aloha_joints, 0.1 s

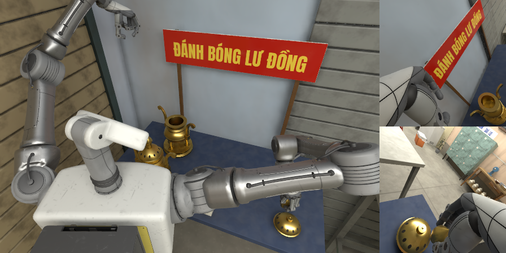R joints 57 119 -90 114 -79 91 -6, 220 -573 143, 1 4 -100, -99 -14 -1, 28, tips 15 26 134, 26 70 135, 7 71 135, -11 47 60. L joints 118 39 -53 54 103 -94 0, 688 58 646, 0 0 -100, -62 79 0, 15, tips 16 -28 122, 18 -73 123, 7 -47 80, -11 -43 71. Torso joints 700. Base. Camera -305 -232 944, 78 4 -62, 2 -100 -3
[2.056, 0.688, -0.928, 0.950, 1.806, -1.632, 0.003, 0.15, 0.016, -0.028, 0.122, 0.018, -0.073, 0.123, 0.007, -0.047, 0.080, -0.011, -0.043, 0.071, 0.990, 2.078, -1.568, 1.981, -1.376, 1.594, -0.101, 0.27, 0.015, 0.026, 0.134, 0.026, 0.070, 0.135, 0.007, 0.071, 0.135, -0.011, 0.047, 0.060, 0.700, 0.000, 0.000, 0.000]

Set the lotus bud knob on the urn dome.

[2.056, 0.687, -0.928, 0.947, 1.805, -1.632, 0.001, 0.14, 0.016, -0.029, 0.122, 0.017, -0.072, 0.123, 0.007, -0.047, 0.080, -0.011, -0.043, 0.071, 0.947, 2.096, -1.614, 1.919, -1.357, 1.537, -0.090, 0.13, 0.015, 0.044, 0.130, 0.025, 0.063, 0.133, 0.006, 0.062, 0.132, -0.011, 0.046, 0.060, 0.700, 0.000, 0.000, 0.000]
